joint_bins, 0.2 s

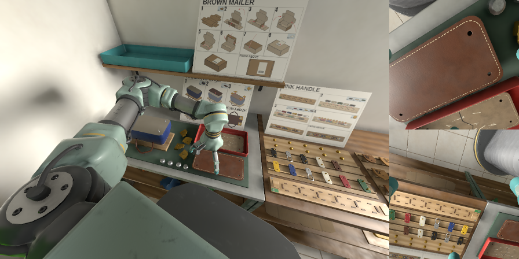R joints 112 72 -82 127 -120 140 95, 330 -349 1117, 0 0 -100, 0 100 0, 142, tips 0 -82 147, 71 41 147, -71 41 147. L joints 86 38 -99 119 -128 98 158, 415 149 888, 0 0 -100, -27 96 0, 142, tips 0 88 143, 76 -44 143, -76 -43 144. Torso joints 371. Base. Camera 94 39 1407, 59 35 -72, 50 -86 0

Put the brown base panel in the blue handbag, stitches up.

128 128 128 128 128 128 128 255 128 128 128 128 128 128 128 128 128 128 128 128 128 127 128 129 255 128 128 128 128 128 128 128 128 128 128 128 128 128
